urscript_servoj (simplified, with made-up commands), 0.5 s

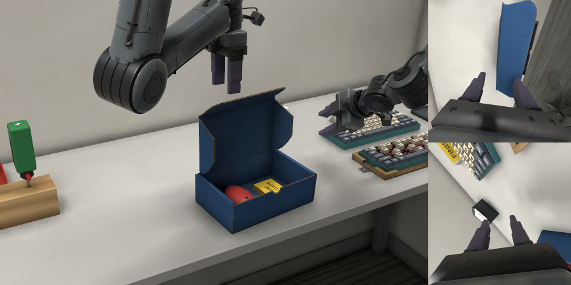R joints -29 45 -64 99 56 -13 -25, 176 -262 915, 75 1 -66, -59 45 -67, 44. L joints -3 22 -63 129 26 -113 125, 196 47 1085, -5 2 -100, -99 11 6, 60. Torso joints 691. Base. Camera -701 687 1518, 73 -50 -47, -56 -83 1
right: servoj([-0.5052, 0.7904, -1.1196, 1.7353, 0.9851, -0.2316, -0.4343])
right: rq_move(136)
left: servoj([-0.0436, 0.3821, -1.1036, 2.2518, 0.4521, -1.9666, 2.1731])
left: rq_move(91)
set_torso([0.691])
set_base([0.000, 0.000, 0.0000])

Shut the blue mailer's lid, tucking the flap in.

right: servoj([-0.2302, 0.8705, -1.1886, 1.4842, 0.8304, 0.0859, -0.6523])
right: rq_move(161)
left: servoj([0.0196, 0.2359, -1.1805, 2.1325, 0.4468, -1.9838, 2.3371])
